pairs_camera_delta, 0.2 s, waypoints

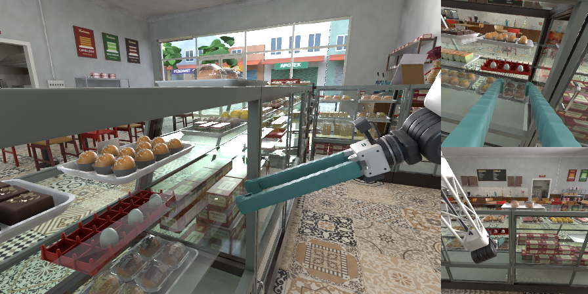R 79 126 600, -84 37 39, 32 -24 92, 75. Camera 398, -2 -97 -25

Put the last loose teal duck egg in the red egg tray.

done
